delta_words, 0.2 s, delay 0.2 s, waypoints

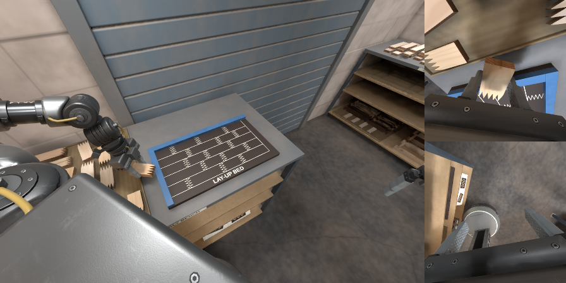R 509 408 162, 0 100 0, 88 0 -48, 110. L -285 566 357, 24 97 -2, 10 0 100, 47. Base. Head 29 49. Camera 639, 0 75 66, 100 0 0

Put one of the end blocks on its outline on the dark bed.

R right 0 L right 40 away 60 ccw 18 close 14
